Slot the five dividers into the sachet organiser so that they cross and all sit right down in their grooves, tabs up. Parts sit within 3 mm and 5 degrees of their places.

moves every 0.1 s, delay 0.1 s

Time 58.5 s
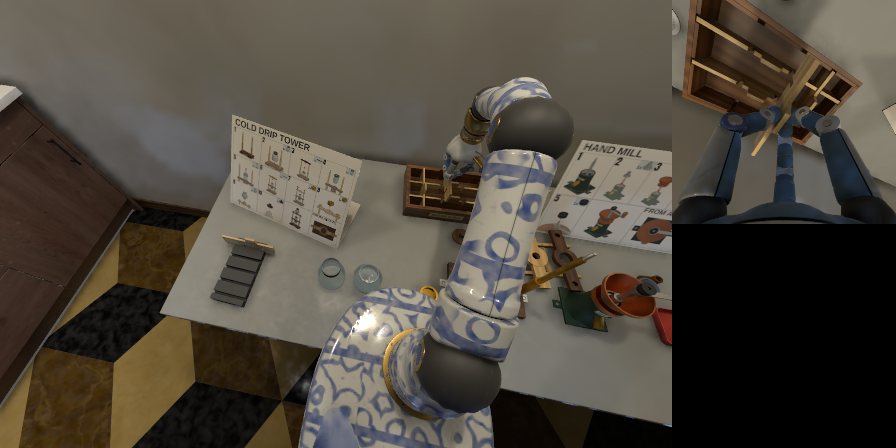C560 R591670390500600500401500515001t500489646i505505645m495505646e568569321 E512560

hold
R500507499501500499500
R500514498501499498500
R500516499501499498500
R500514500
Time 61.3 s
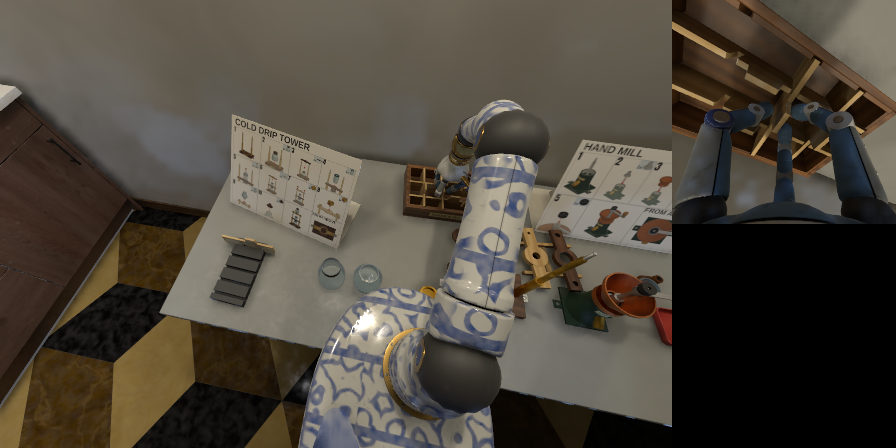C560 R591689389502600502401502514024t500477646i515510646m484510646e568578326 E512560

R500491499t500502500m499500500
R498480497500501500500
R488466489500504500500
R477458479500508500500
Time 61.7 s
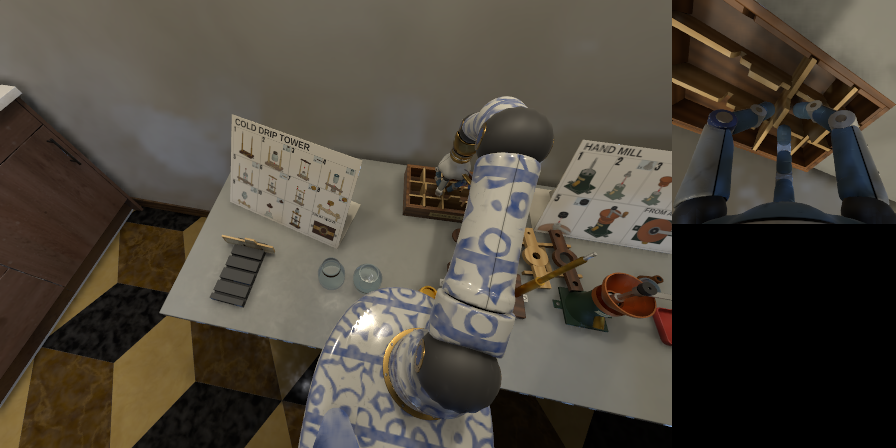C560 R591685389502600502401502515025t500479647i517511646m482510646e567575325 E512560

R463467469499513501500
R453483461499517501500
R448496460499518500500
R446499460499519500500
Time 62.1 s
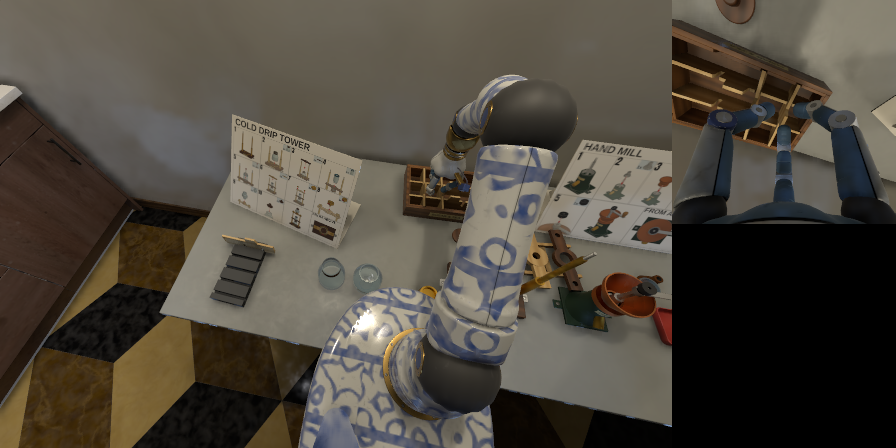C560 R577672377502600502405501532025t500479646i518511646m482510646e558558315 E512560

R446500464498519501500e466481482
R445500466498519501500e466484483
R445500469499518501500e468487483
R444500470499518501500
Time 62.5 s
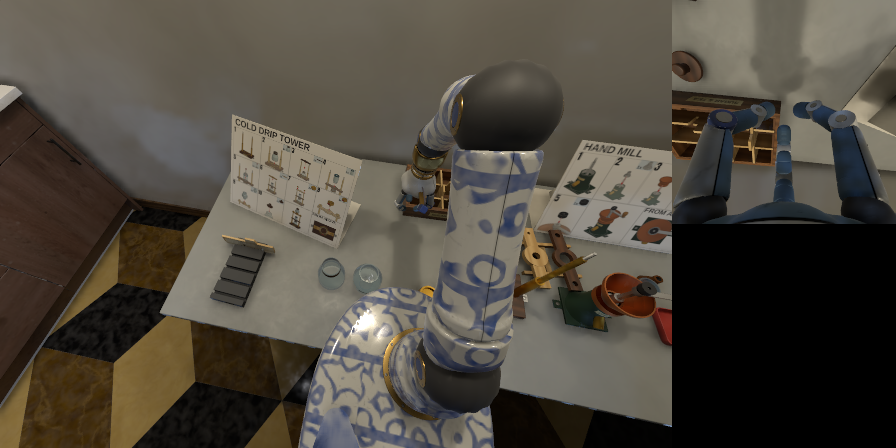C560 R554672361502600501418501557025t500479646i518511646m482510646e543549306 E512560

R443500473499518501500
R442500476499518501500
R442500479499518501500
R442500482500519500500
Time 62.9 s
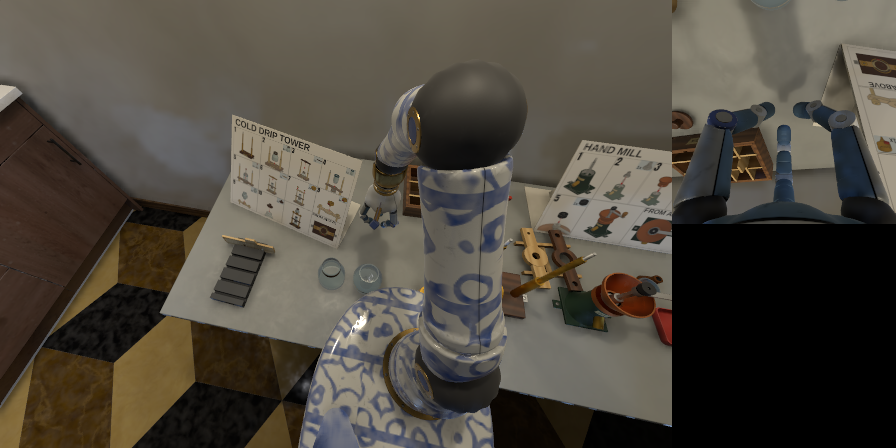C560 R529672349502600500436501577025t500479646i518511646m482510646e530545299 E512560

R442500484500519500500
R439500486500519501500
R438500489500518501500
R438500491500518501500
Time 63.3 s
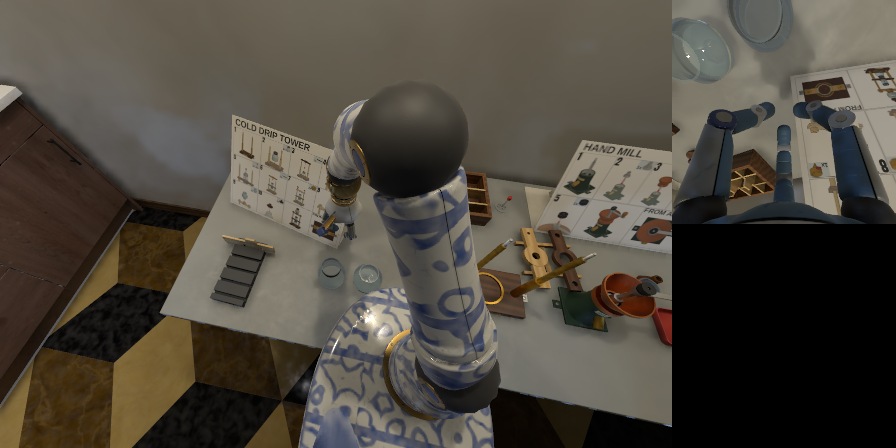C560 R504672342502600500460501592025t500479646i518511646m482510646e516546292 E512560

R437500493500519501500e465513488
R436500496500519501500e465517489
R435500499500518501500e466520492
R435501501500518501500e467523494
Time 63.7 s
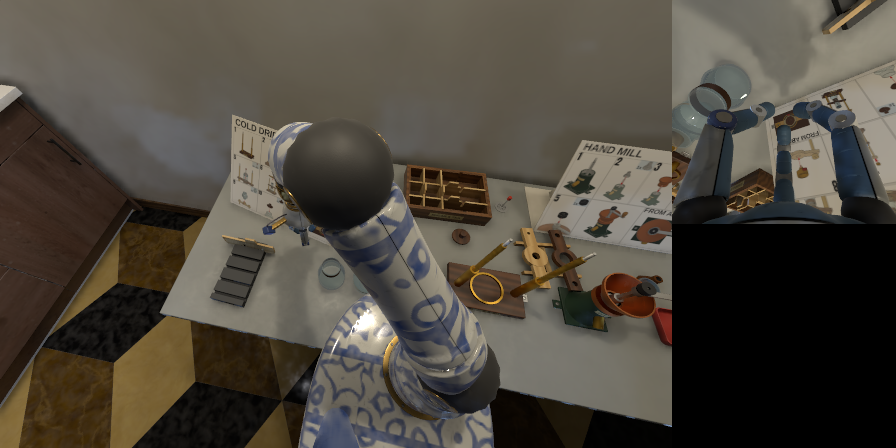C560 R477672339501600500486500599025t500479646i518511646m482510646e501552288 E512560

R435501504501518501500e468526495
R436502506501518501500e469531498
R447510507500515501500e473533502
R460519507500511502500
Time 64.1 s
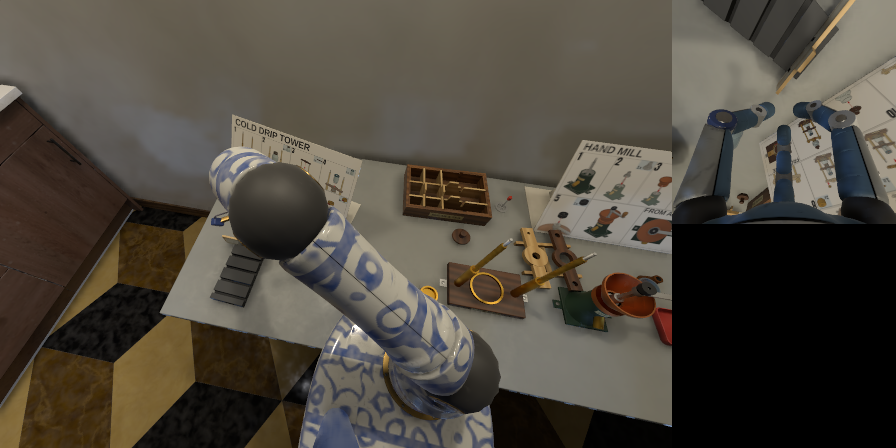C560 R449672339502600500513500599025t500479646i518511646m482510646e487563285 E512560

R477521504501506502500
R492517502501503501500
R500509501
R501503502
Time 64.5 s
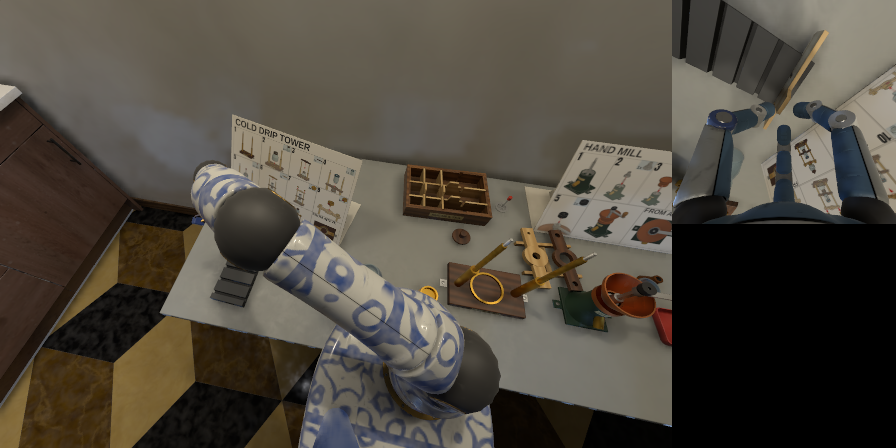C560 R437680341501600500524500597025t500479646i518511646m482510646e480574287 E512560

R501500501
hold
R500501500
R500506501
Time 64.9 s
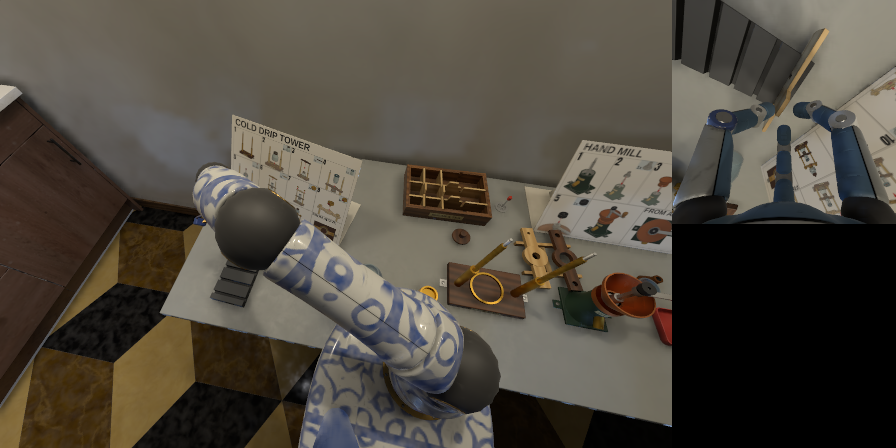C560 R438681341500600500524500597025t500479646i518511646m482510646e480574288 E512560

R500511501
R500514501
R501514500t500502500i498498500m502499500
R501511500t500504500i496497500m504498500
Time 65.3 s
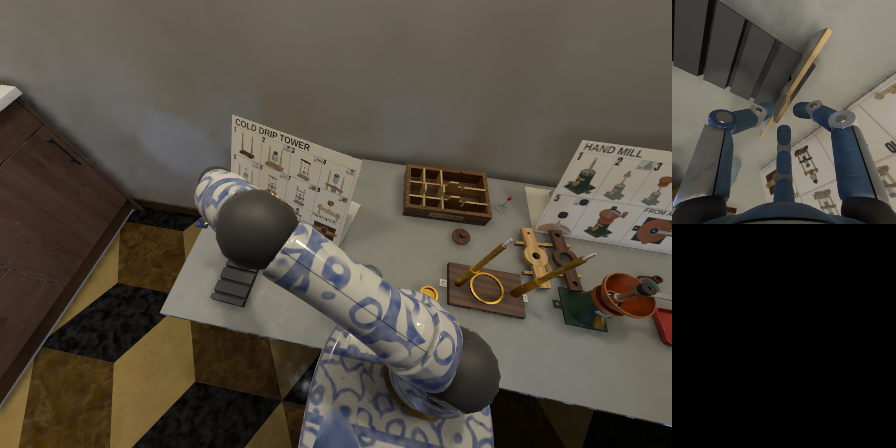C560 R437685341500600500524500597025t500479646i518511646m482510646e479577289 E512560

R501507500t500504500
Rt500504500i496498500m504498500
Rt500504500i496498500m504498500
Rt500504500i496498500m504498500
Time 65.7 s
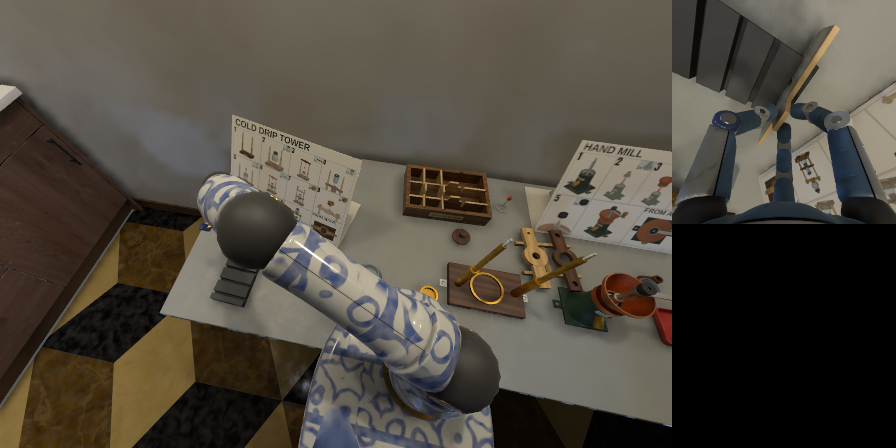C560 R438689341500600500524500597017t500484646i514508647m486508646e479579289 E512560

Rt500504500i496497500m504498500
Rt500505500i496497500m504497500
Rt500499500i500499500m504497500
Rm505497500
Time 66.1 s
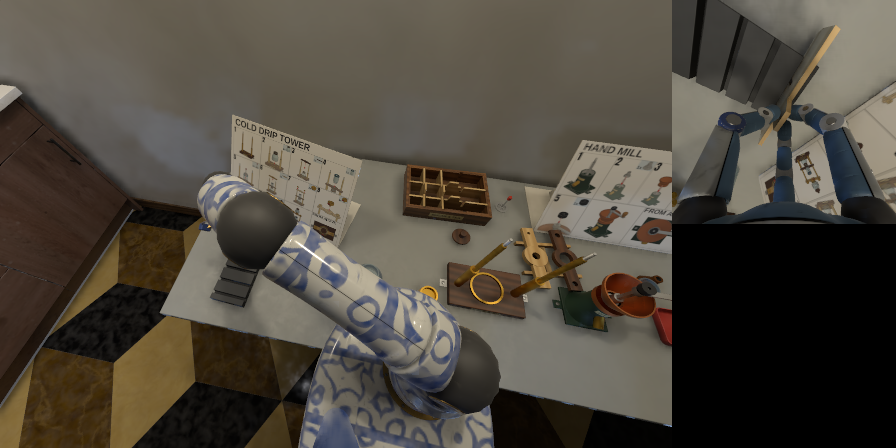C560 R438688341500600500524500597009t500487647i510506647m490507647e479578289 E512560

Rm505496499
Rt500502499i498499499m502498499
Rt500512495i487493493m511493492
R500498500t500520490i477487484m521487483
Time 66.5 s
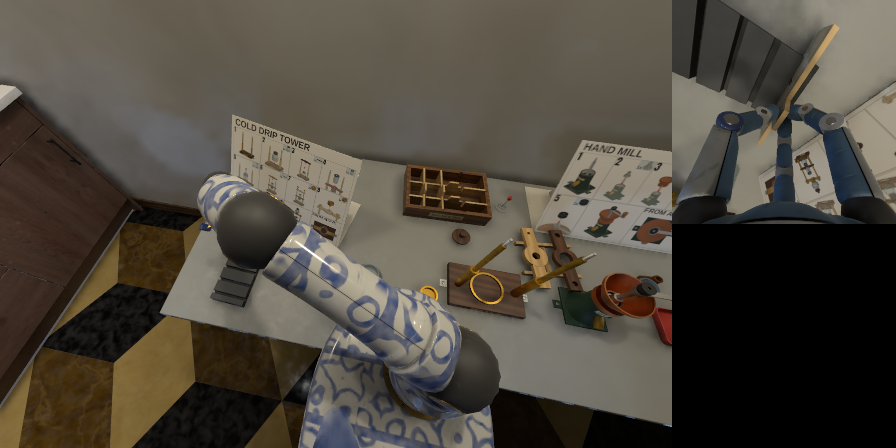C560 R438688341500600500524500597008t500485647i511506647m493505647e479578289 E512560

R500490500t500525485i472483477m527483475
R500478500i474484478m526483477
R501461499
R506447498500501500500
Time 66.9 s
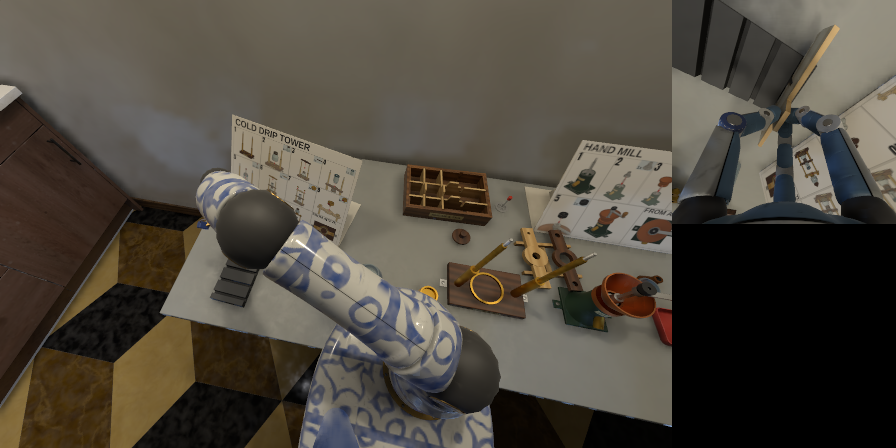C560 R438684341500600500524500597001t500488646i506504645m495504645e480576288 E512560

R521440493500504500500
R538442487500508500500
R554455484499511500500e535453474
R564472483499513499500
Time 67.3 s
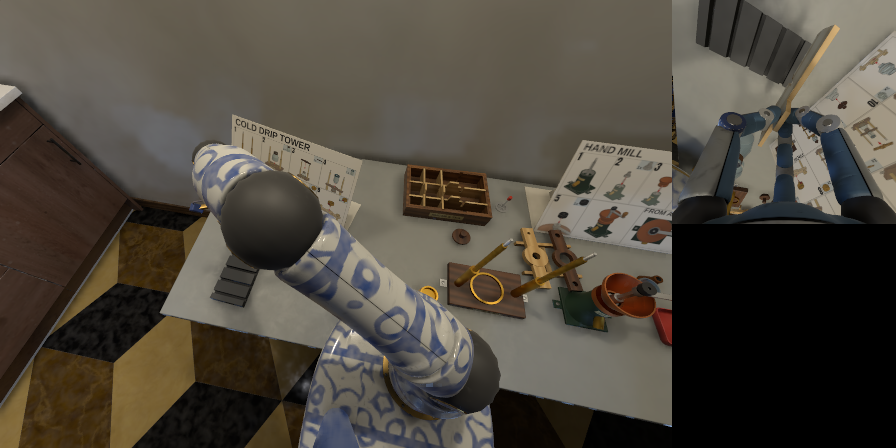C560 R446661339499600501530499595001t500488646i506504645m495504645e490558281 E512560

R568487484499515499500
R567496486499515499500
R567499490499515498500
R566500493499515498500
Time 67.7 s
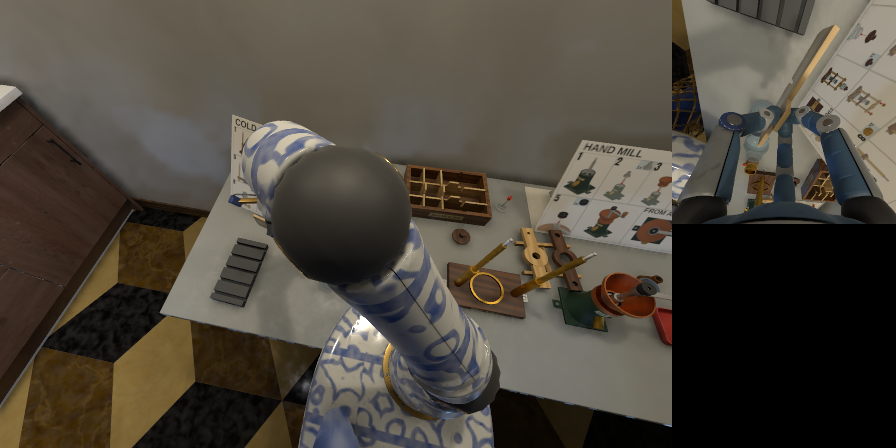C560 R473653332498600501548500588001t500488646i506504645m495504645e505543273 E512560

R564500496499515499500
R564500498500515499500
R564500502500515499500
R562500505499514499500
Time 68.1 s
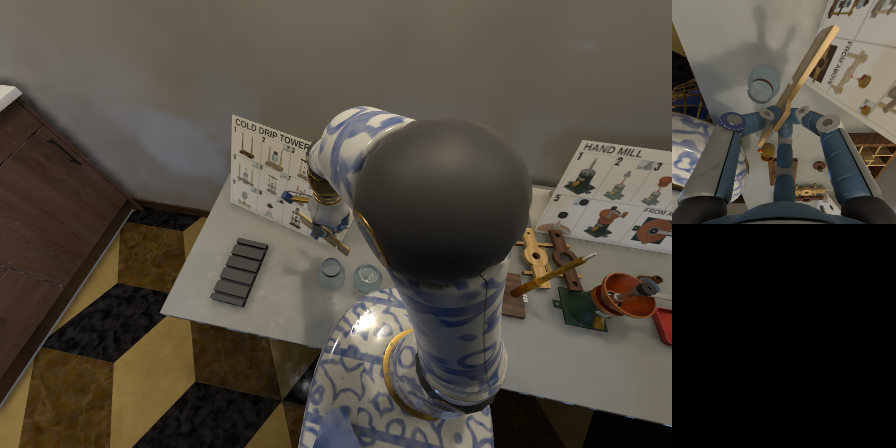C560 R497653331499600500564501577001t500488646i506504645m495504645e519537272 E512560

R561500508499515499500e512498506
R561501511500515499500
R561501513500515499500
R559500516500515499500
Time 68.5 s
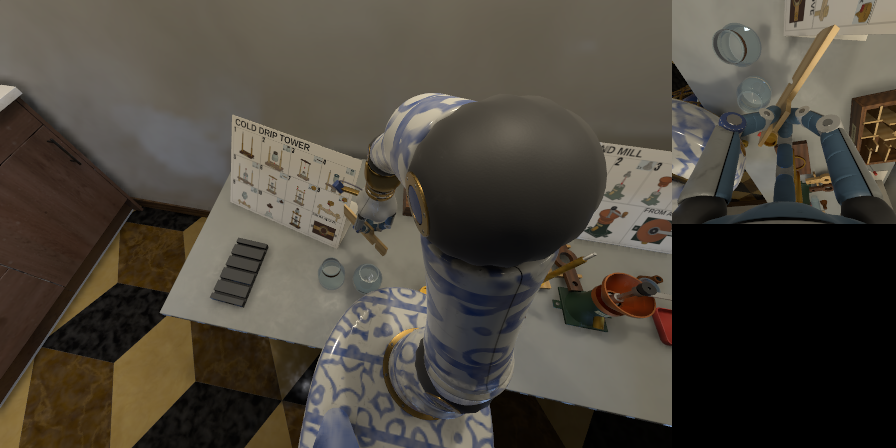C560 R527653334499600500581501559001t500488646i506504645m495504645e526535274 E512560

R559500520500515499500
R558500523500515498500
R557500526500514499500
R556500529500514499500
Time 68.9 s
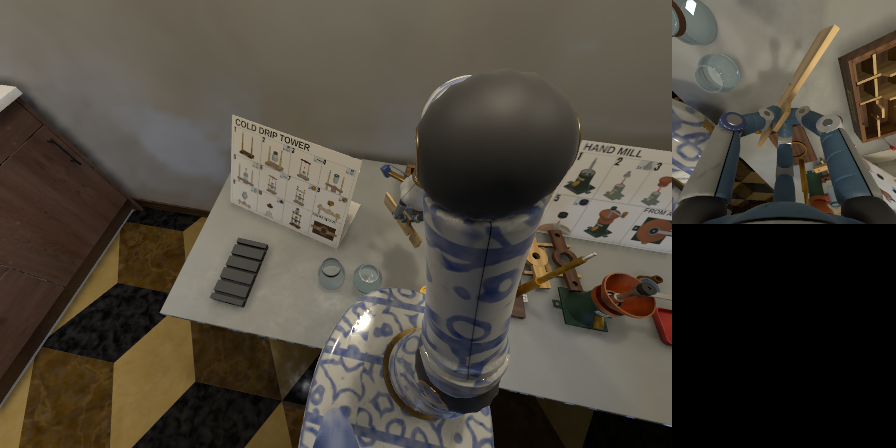C560 R552653342499600500592501540001t500488646i506504645m495504645e528538285 E512560

R556500531501515499500
R554500534501515499500
R554500537501514499500
R553500540501514499500e520532541
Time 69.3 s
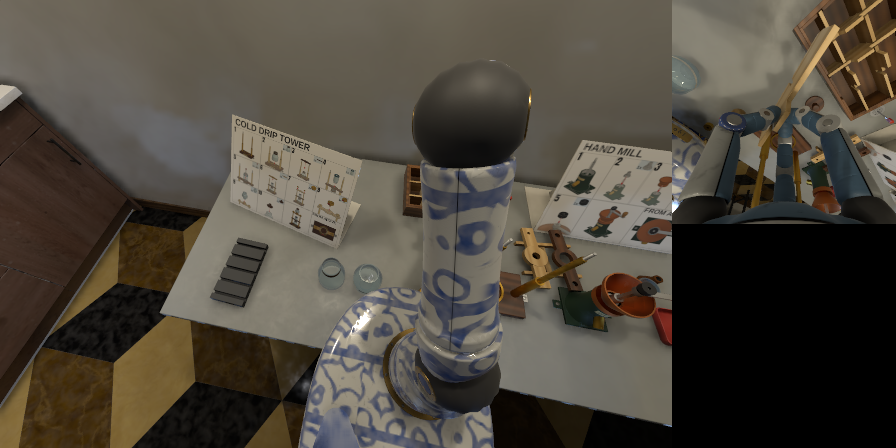C560 R575653356499600500598501519001t500488646i506504645m495504645e534547302 E512560

R552500543501515499500
R551500546501515500500
R547503545501514500500
R542509542501512499500
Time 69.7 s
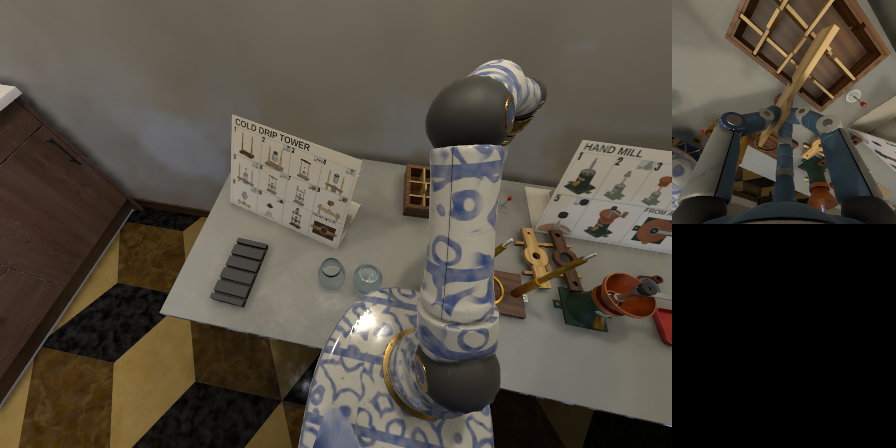C560 R597653374499600499600500498001t500488646i506504645m496504645e545562319 E512560

R527525529502508499500
R514539516502504500500
R504535507
R500523503
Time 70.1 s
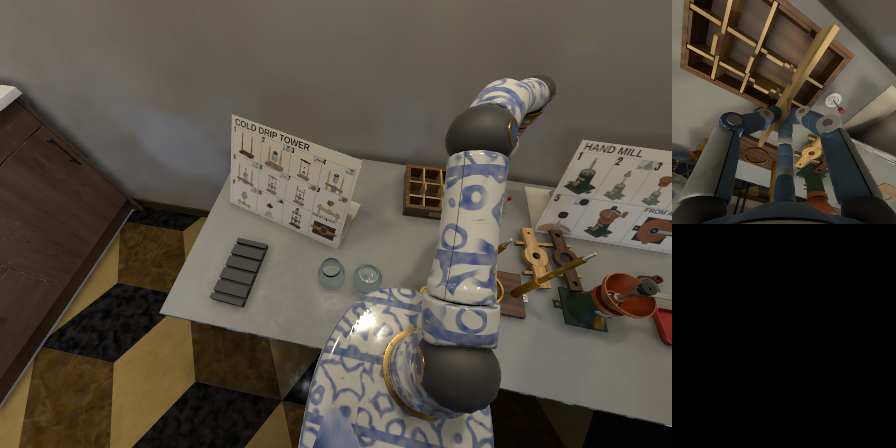C560 R610663386499600499599501485001t500488646i506504645m496504645e558579329 E512560

R499511501501500499500
R499504500
hold
hold
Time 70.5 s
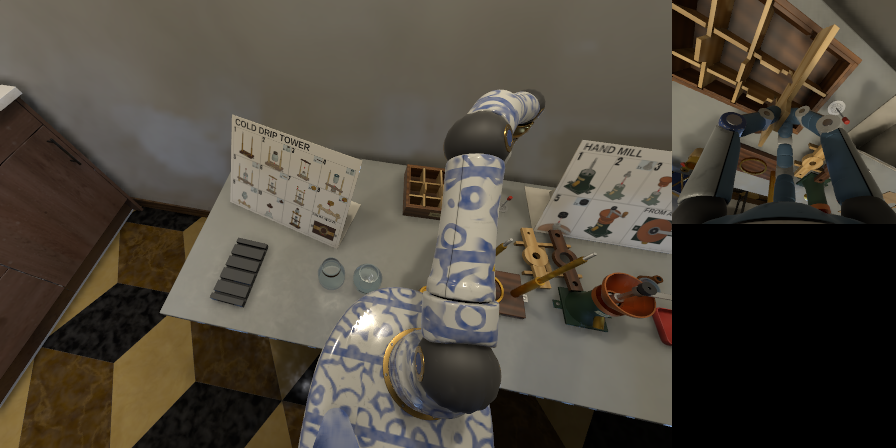C560 R610670387500600500599500485001t500488646i506504645m496504645e558582330 E512560

R499506499502500501500
R499513498503501501500
R500514498502501501500
R500513500
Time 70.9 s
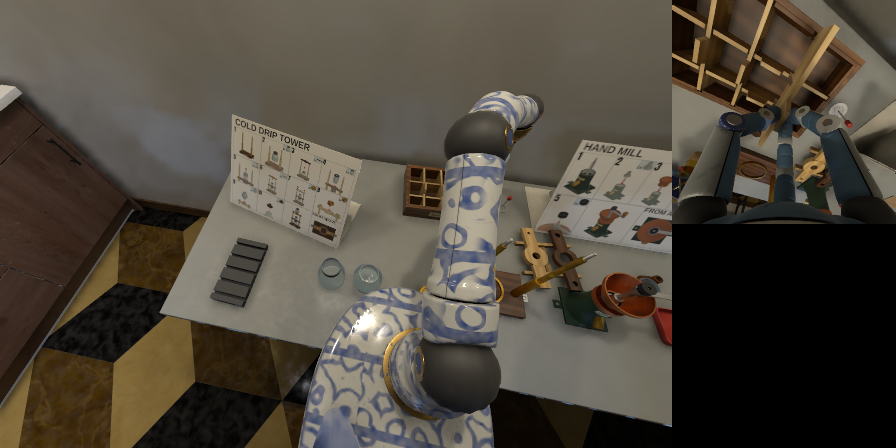C560 R610672387499600502599501485001t500488646i506504645m495504645e558581330 E512560

R500513500
R500513500e497509504
R500515499e498509504
R499518500
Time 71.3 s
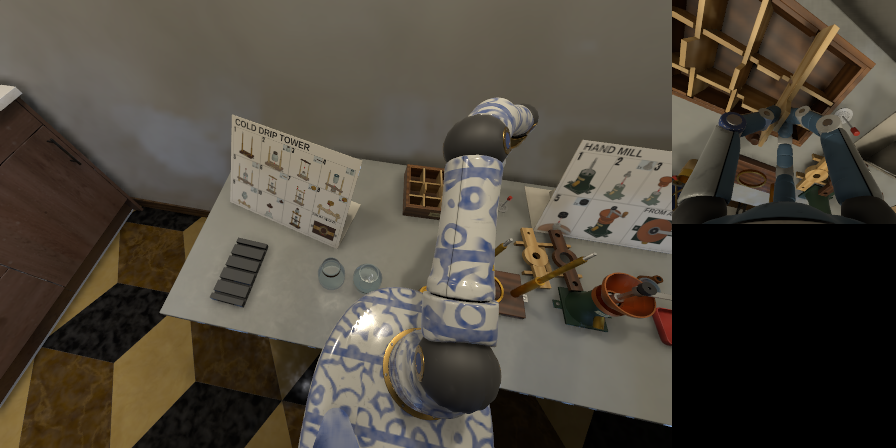C560 R610677387498600503599502484001t500488646i506504645m496504645e558584331 E512560

R500519500
R500520500
R500515500
R500509500
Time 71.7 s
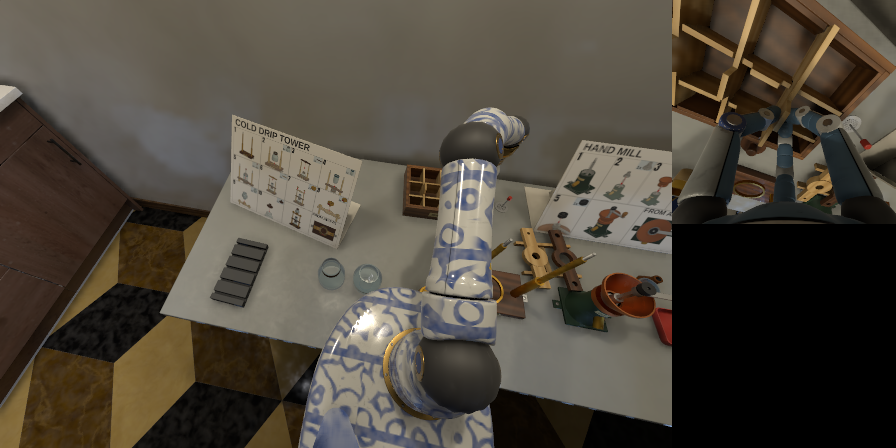C560 R610687387498600502599502484001t500488646i506504645m496504645e559589333 E512560

R500504500
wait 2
R500500500t500512494i486491491m514491490
Rt500501500i499500500m501500500
Rt500499500i501500500m499500500
R500500500t500498500i501501500m499500500
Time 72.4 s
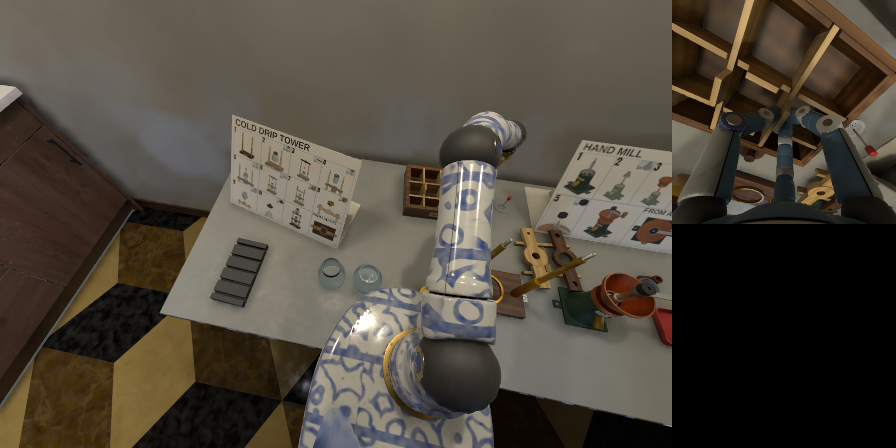C560 R610689387498600503599502484002t500488646i506505645m495505646e560590333 E512560

Rt500498499i501500499m499500499
Rt500498499i502501499m498501499
Rt500492500i508504500m489505500
Ri509504501m486506500
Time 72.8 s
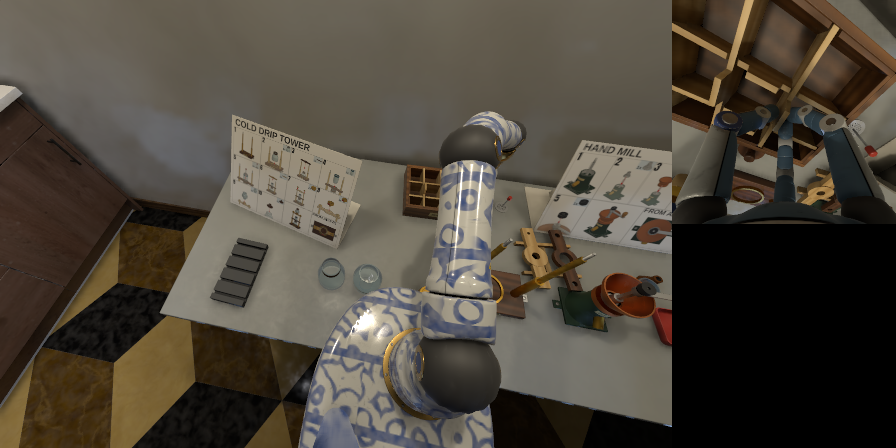C560 R610689387498600503599502484008t500485646i508506645m493506645e560590333 E512560

Rt500495501m489504501
Rt500499500i505502501m495502501
R500498500t500501500m500500501
R500494500
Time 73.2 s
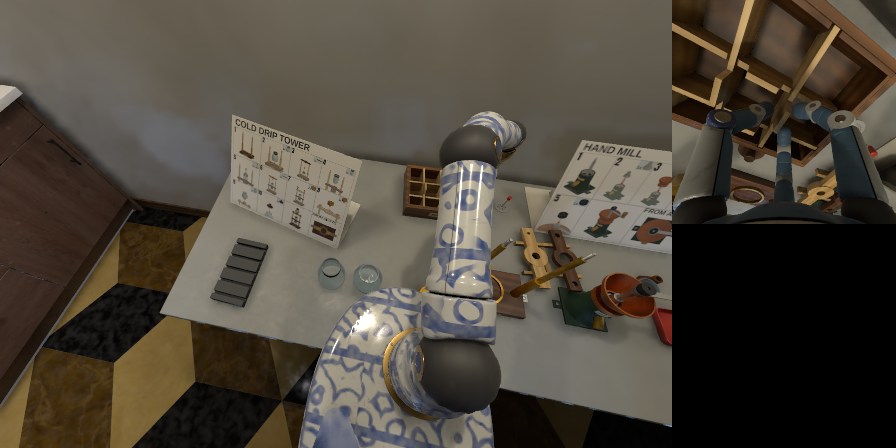C560 R610689387498600503599502484027t500478647i517510646m481511646e560590333 E512560

R500487499
R498474495
R495462490
R491456484499500499500
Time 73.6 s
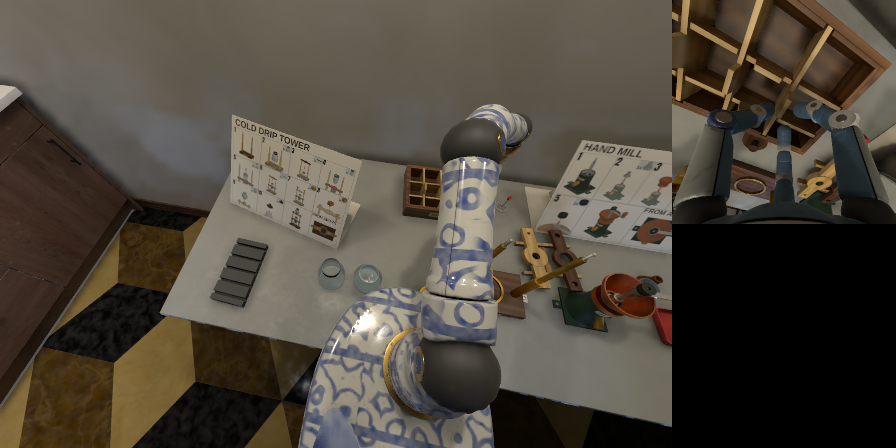C560 R609681385498600503599502484026t500479646i518511646m482511647e558586332 E512560

R489456478498500499500
R488457476e479467483
R488460477498500500500e481471483
R492472485
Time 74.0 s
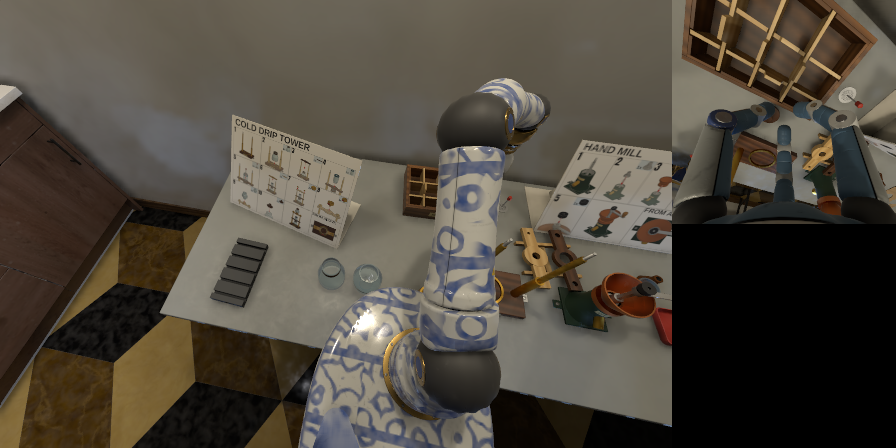C560 R605662376500600502599501484026t500479646i518511646m482511647e551570325 E512560

R496485492498500500500
R499494497
R499498499
hold
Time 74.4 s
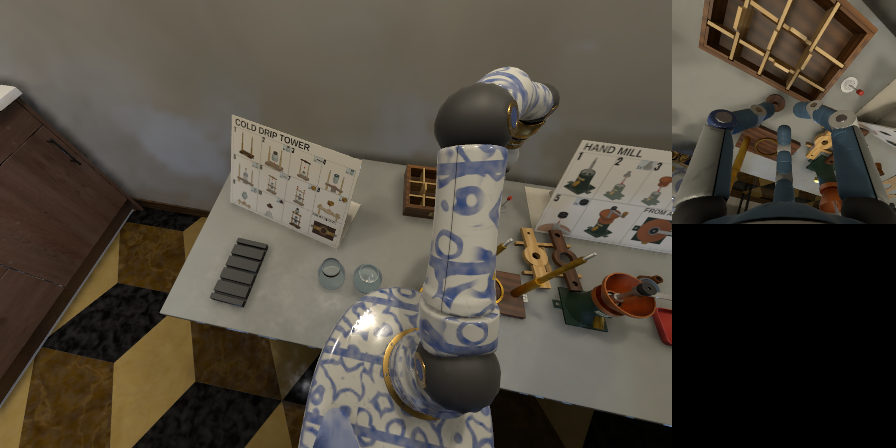C560 R603656373500600501599500484026t500479646i518511646m482511647e548565321 E512560

hold
hold
hold
hold
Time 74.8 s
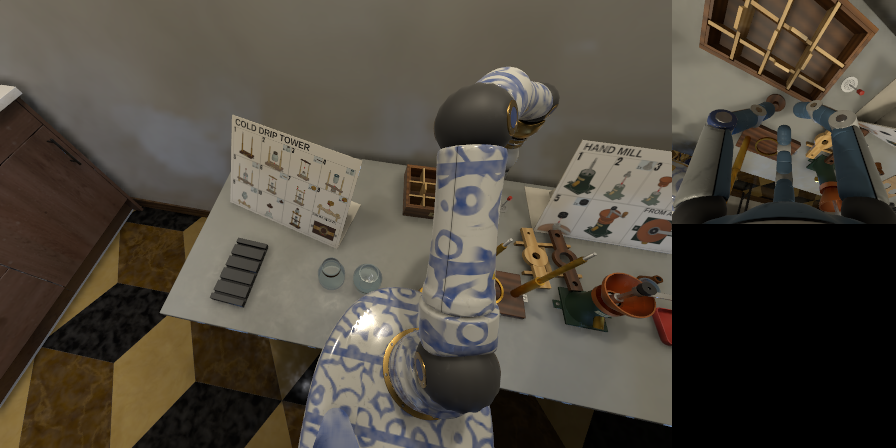C560 R603656373500600500599500484026t500479646i518511646m482511647e547565321 E512560

hold
hold
hold
hold
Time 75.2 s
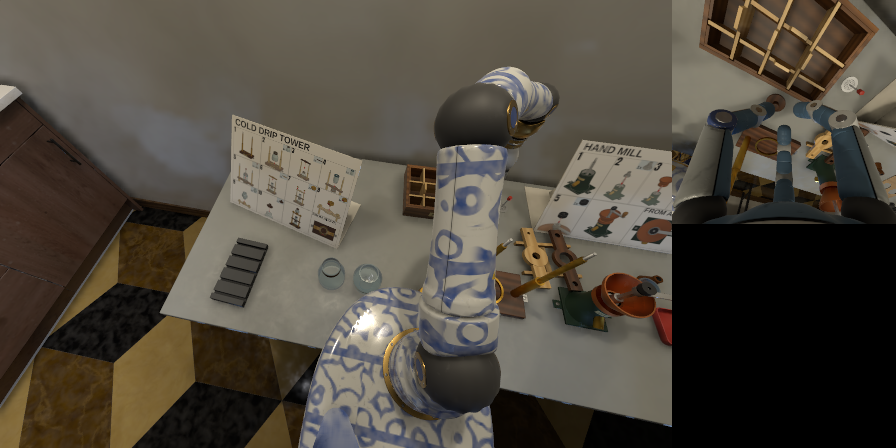C560 R603656373500600500599500484026t500479646i518511646m482511647e548565321 E512560

done
